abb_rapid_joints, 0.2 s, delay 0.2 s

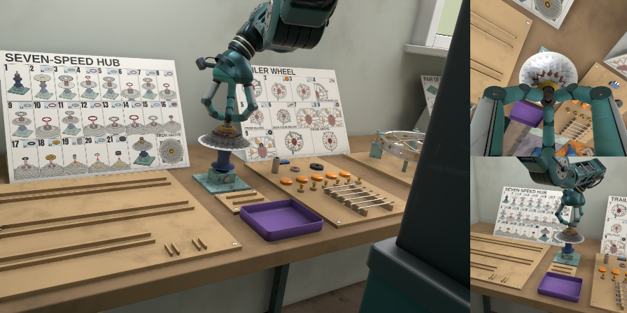R joints 26 46 51 39 -110 76, 563 -165 153, 0 0 -100, -5 -100 0, 19, tips 0 -18 136, 16 9 135, -15 9 135. Torso joints 776. Base. Camera -198 317 367, 79 -53 -32, -52 -84 11
MoveAbsJ [26.1,45.8,50.8,38.8,-110.0,75.9], vmax, fine, tool0;
g_MoveTo 19.1;
Set_thumb [0.0,-18.5,135.5];
Set_index [15.6,9.0,135.4];
Set_middle [-14.8,8.6,135.5];
Set_torso [776.2];
Set_base [0.0,0.0,0.0];

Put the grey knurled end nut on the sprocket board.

MoveAbsJ [25.9,46.2,53.7,39.5,-113.1,77.5], vmax, fine, tool0;
g_MoveTo 4.3;
Set_thumb [0.0,-12.3,131.6];
Set_index [7.2,4.6,130.1];
Set_middle [-6.3,4.1,129.9];
